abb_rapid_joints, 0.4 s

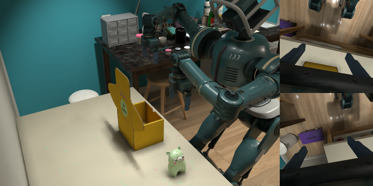R joints 20 110 -4 126 -65 92 -148, 296 -378 169, 0 0 -100, 0 100 0, 110. L joints 90 15 -77 109 -86 102 -86, 353 -4 111, 0 0 -100, 0 100 0, 110. Torso joints 255. Base. Camera 980 909 794, -37 -78 -50, -89 45 -3
T_ROB_R: MoveAbsJ [20.2,110.1,-4.0,125.5,-64.7,92.5,-148.3], vmax, fine, tool0;
T_ROB_R: g_MoveTo 110.0;
T_ROB_L: MoveAbsJ [90.2,15.0,-77.4,108.8,-85.7,101.9,-85.7], vmax, fine, tool0;
T_ROB_L: g_MoveTo 110.0;
Set_torso [255.3];
Set_base [0.0,0.0,0.0];

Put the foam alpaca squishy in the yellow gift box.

T_ROB_R: MoveAbsJ [20.2,110.0,-3.9,125.5,-64.7,92.5,-148.2], vmax, fine, tool0;
T_ROB_L: MoveAbsJ [97.5,27.5,-81.4,106.2,-80.2,100.0,-100.0], vmax, fine, tool0;
T_ROB_L: g_MoveTo 66.4;
Set_base [0.0,0.2,0.0];
